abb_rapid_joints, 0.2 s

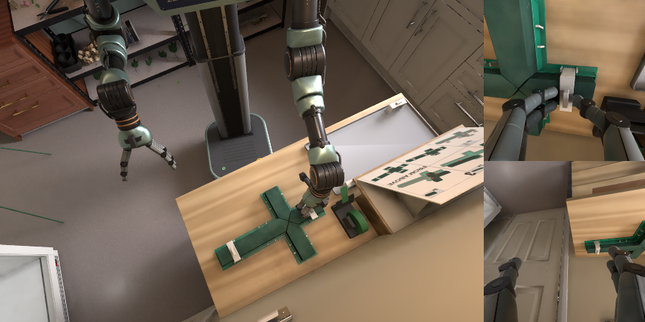R joints -27 17 134 8 -69 -86, 408 -274 246, 60 1 -80, -12 99 -8, 126, tips 0 -75 146, 12 74 147, -12 74 147. L joints 26 -2 53 2 -68 -73, 585 208 70, 19 -5 -98, -29 95 -11, 22, tips 0 20 146, 12 -18 147, -12 -19 147. Torso joints 917. Base. Camera 713 12 943, -37 0 -93, 17 98 -7
T_ROB_R: MoveAbsJ [-26.7,17.1,133.5,8.4,-68.9,-85.8], vmax, fine, tool0;
T_ROB_R: g_MoveTo 126.1;
T_ROB_R: Set_thumb [0.0,-74.9,145.6];
T_ROB_R: Set_index [11.5,73.7,146.7];
T_ROB_R: Set_middle [-11.5,73.7,146.7];
T_ROB_L: MoveAbsJ [25.8,-1.8,53.1,1.5,-68.1,-72.5], vmax, fine, tool0;
T_ROB_L: g_MoveTo 21.6;
T_ROB_L: Set_thumb [0.0,20.3,145.7];
T_ROB_L: Set_index [11.5,-18.3,146.8];
T_ROB_L: Set_middle [-11.5,-18.5,146.7];
Set_torso [916.6];
Set_base [0.0,0.0,0.0];

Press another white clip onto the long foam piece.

T_ROB_R: Set_middle [-11.5,73.6,146.8];
T_ROB_L: MoveAbsJ [25.2,-1.8,55.0,1.5,-69.5,-72.5], vmax, fine, tool0;
T_ROB_L: g_MoveTo 20.7;
T_ROB_L: Set_thumb [0.0,20.1,145.6];
T_ROB_L: Set_index [11.5,-18.0,146.9];
T_ROB_L: Set_middle [-11.5,-18.9,146.8];
